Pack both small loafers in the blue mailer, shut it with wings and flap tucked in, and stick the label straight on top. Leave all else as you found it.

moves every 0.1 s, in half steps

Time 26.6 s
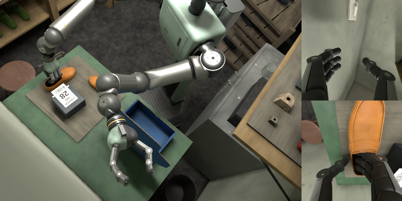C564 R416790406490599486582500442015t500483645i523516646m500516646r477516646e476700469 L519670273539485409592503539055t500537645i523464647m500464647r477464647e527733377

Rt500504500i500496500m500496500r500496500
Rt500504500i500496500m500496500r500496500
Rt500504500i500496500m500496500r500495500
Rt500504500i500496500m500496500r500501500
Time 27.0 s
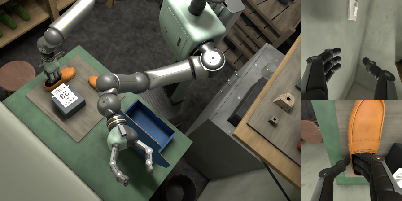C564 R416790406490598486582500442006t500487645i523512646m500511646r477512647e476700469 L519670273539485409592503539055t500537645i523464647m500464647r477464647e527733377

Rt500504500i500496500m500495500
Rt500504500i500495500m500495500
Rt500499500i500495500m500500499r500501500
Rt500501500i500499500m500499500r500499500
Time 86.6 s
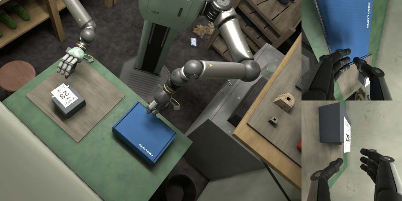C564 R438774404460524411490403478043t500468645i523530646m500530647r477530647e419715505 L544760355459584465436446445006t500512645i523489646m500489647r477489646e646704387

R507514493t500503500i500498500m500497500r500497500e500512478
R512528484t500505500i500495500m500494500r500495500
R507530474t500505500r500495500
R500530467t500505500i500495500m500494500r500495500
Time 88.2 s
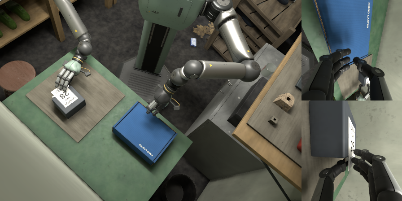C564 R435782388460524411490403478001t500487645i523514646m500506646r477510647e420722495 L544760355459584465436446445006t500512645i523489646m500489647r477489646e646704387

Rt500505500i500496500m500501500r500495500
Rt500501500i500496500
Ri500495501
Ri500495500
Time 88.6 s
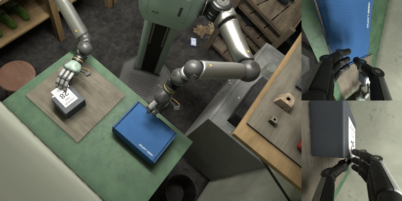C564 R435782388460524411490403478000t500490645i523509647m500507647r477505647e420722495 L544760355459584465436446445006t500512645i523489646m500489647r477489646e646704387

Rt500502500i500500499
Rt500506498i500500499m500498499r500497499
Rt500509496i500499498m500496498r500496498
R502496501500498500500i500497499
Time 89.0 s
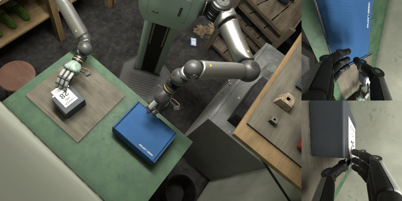C564 R435782388460524411490403478000t500491645i523508646m500506646r477505647e420722495 L543760355459584465436446445006t500512645i523489646m500489647r477489646e646704387

R502494501m500497499r500496498
R503488502500500500500t500507497
R503480502
R504460500m500497499
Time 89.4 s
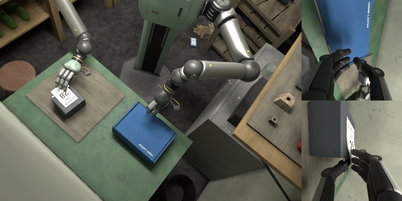C564 R435780389461524411490403478000t500492645i523507646m500506646r477504646e419720496 L543760355459584465436446445006t500512645i523489646m500489647r477489646e646704387

R504440500t500508497i500497499m500496499r500496499
R506410499497498501500t500512495r500497499
R510404499499496502500i500498499m500497499r500497499
R524424492498488503500i500497499m500495498
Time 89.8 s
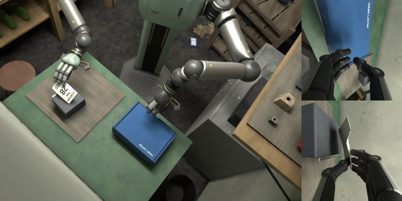C564 R436764388462524411491403478000t500492645i523506646m500506646r477501646e418711503 L544760355459584465436446445006t500512645i523489646m500489647r477489646e646704387

R539454480496480507500m500494497
R553478470493472507500t500508496
R565492466492466509500
R569496463492464509500
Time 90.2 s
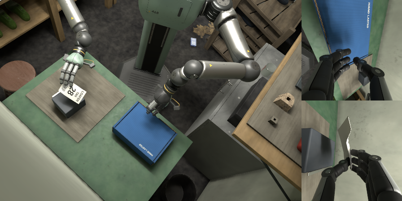C564 R447757382479518404500402482000t500492645i523505646m500505646r477501645e418710503 L543760355459584465436446445006t500512645i523489646m500489647r477489646e646704387

R568498465492464509500
R569498463491462511500
R567498462491462511500
R567498462492464509500e502512461 L502498501
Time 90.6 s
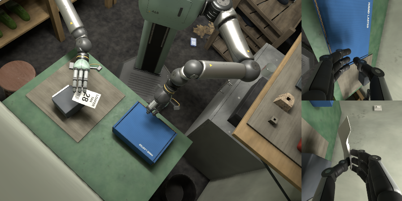C564 R462757373506511401511401490000t500492645i523505646m500505646r477501645e418713498 L544760355459584465436446445006t500512645i523489646m500489647r477489646e646704387

R570498462492464509500
R570496462492464509500
R567498462494464510500
R567496462492464512500
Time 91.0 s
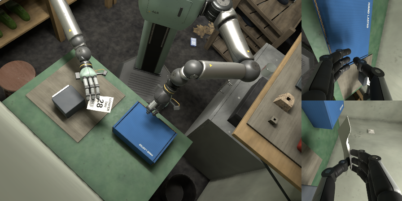C564 R478757365532506405519402500000t500492645i523505646m500505646r477501645e419716489 L543760355459584465436446445006t500512645i523489646m500489647r477489646e646704387

R567496462491464511500
R568498461492464509500
R566496459492464509500
R568496461492464509500
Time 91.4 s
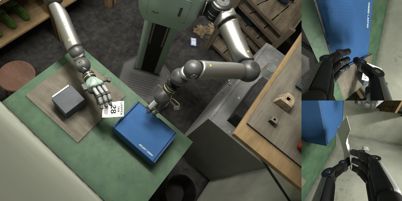C564 R493757356556503417524404513000t500492645i523505646m500505646r477501645e421720477 L543760355459584465436446445006t500512645i523489646m500489647r477489646e646704387

R568498461494464510500e522504426
R568496461492464512500e528504420
R568494461491464511500t500507497m500493497r500496498e532504421
R568498461494464510500e539504418
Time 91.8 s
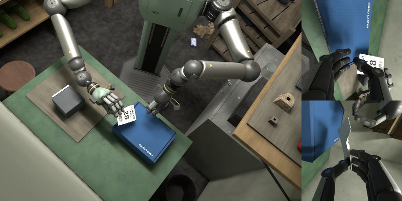C564 R508757348576503436526407526000t500492645i523505646m500505646r477501645e427722461 L543760355459584465436446445006t500512645i523489646m500489647r477489646e646703387

R569496459494466510500e545500415
R569496459492466509500e555494407
R568498461492464509500e564494408
R567498462492466512500
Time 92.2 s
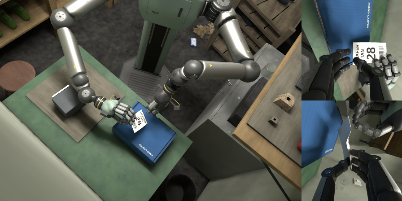C564 R523757339591505458523411539000t500491645i523505646m500505646r477501645e439721442 L544760355459584465436446445006t500512645i523489646m500489647r477489646e646704387

R564504463494468510500
R544526476496478507500
R524546489496490502500
R507550497
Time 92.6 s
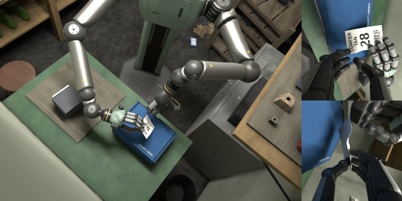C564 R534762334596509474520414546000t500491645i523505646m500505646r477501645e453723429 L544760355459584465436446445006t500512645i523489646m500489647r477489646e646704387

R497542498500500500500
R497530498
R498518499
R500506500
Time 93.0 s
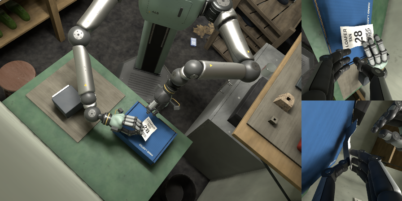C564 R533770333596508475520413546000t500491645i523505646m500505646r477501645e457728428 L544760355459584465436446445006t500512645i523489646m500489647r477489646e646704387

R501502503
hold
hold
hold
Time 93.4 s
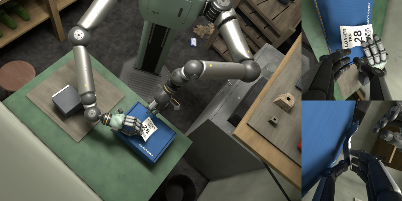C564 R533770333596509474520413546000t500491645i523505646m500505646r477501645e457728428 L544760355459584465436446445006t500512645i523489646m500489647r477489646e646704387

hold
R498498503
Ri500497498m500492496
hold
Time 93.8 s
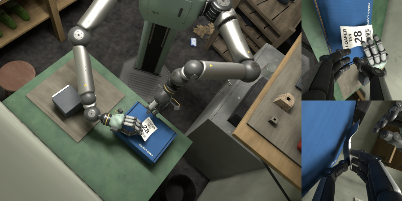C564 R533770333596509474520413546000t500491645i523505646m500505646r477501645e457728428 L544760355459584465436446445006t500512645i523489646m500489647r477489646e646704387

hold
R502498501499496502500 L504508486500494500500
R504498498499492502500 L509516468500488500500
L512524451501484498500
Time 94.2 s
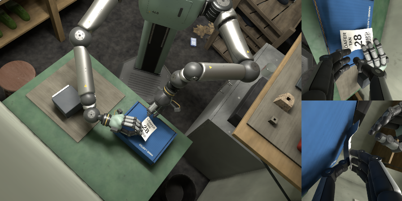C564 R533770332597509477519414547000t500491645i523505645m500505645r477501645e459728427 L545762352461584464438446442006t500512645i523489646m500489647r477489646e645704387

L515530443501482498500
L513532454500484500500
L509532468497488501500
L505536484
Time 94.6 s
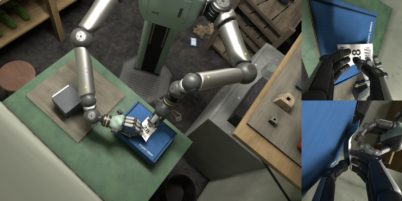C564 R533770332597509478519414547000t500491645i523505645m500505645r477501645e459728427 L547769341466585460445447435006t500512645i523489646m500489647r477489646e644708387

L502538497500498500500
L502532501
L501522503
L501516503r500499501
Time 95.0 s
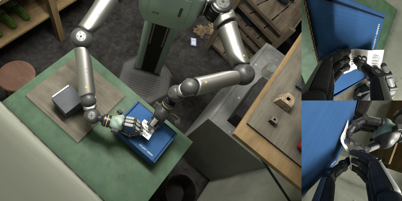C564 R533770332597509478519414547000t500491645i523505645m500505645r477501645e459728427 L547776340466585459446447435005t500512645i523489646m500490646r477491646e644711388

Rt500505498i500499500m500494498r500498499 L501512503
Ri500500501 L502510504i500499501r500497502
L501510503m500497501r500496502
Li500497502m500496502r500495503
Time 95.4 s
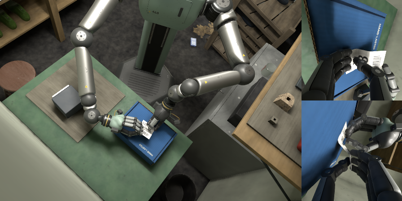C564 R533770332597509478519414547000t500490646i523505646m500504646r477501645e459728426 L548776340466585459446447435002t500512645i523492645m500492645r477493645e644712388

Li500496502m500495502r500494503
Lm500494502r500493503
R500498504500506500500 Li500495502m500494502r500492503
R497498508500510500500 Lm500493502r500491503
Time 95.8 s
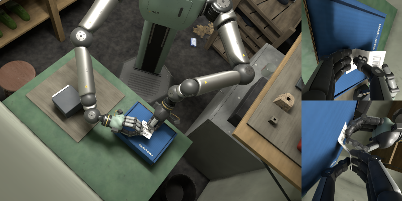C564 R533770332597509476520414547000t500490646i523505646m500504646r477501645e458728427 L548776340466585459446447435003t500512645i523492646m500492645r477493645e644712388

R496498509500514500500 Li500494503m500493503r500491503
R496498509500516500500t500507497i500499499m500494497 Lm500492503r500491503
R495498511501514498500t500508497r500497499 Li500493503r500490503
R495498511501512498500t500509496i500498499m500493496 Lm500492503
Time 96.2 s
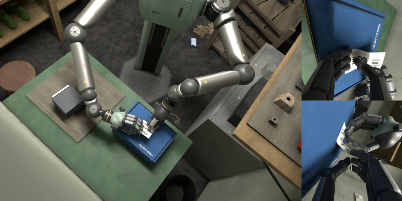C564 R533770334594509466524414544000t500490646i523505645m500504646r477501645e452728432 L547776340465584459446446435004t500512645i523491646m500491646r477491646e644712388

R496500507500508500500i500499499
Ri500498499r500496498 Li500493502r500491503
Lm500492502
Li500492502m500492503r500491504
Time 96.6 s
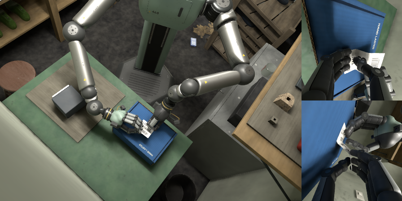C564 R533770335592509463526414543000t500490646i523504645m500504645r477500645e450728433 L547776340465584459446446435004t500512645i523490647m500490646r477490646e644712388

R498498503 Lm500491503
R497498505500504500500 Lr500490504
R496498507500510500500
R496498509500512500500
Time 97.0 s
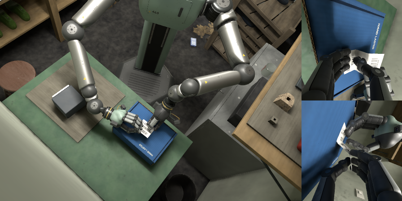C564 R532770335591509460527414542000t500491646i523504645m500504645r477500645e448728435 L547776340465584459446446435005t500512645i523489647m500489647r477489647e644712388

R499498509500510500500
R497498505500506500500
hold
hold
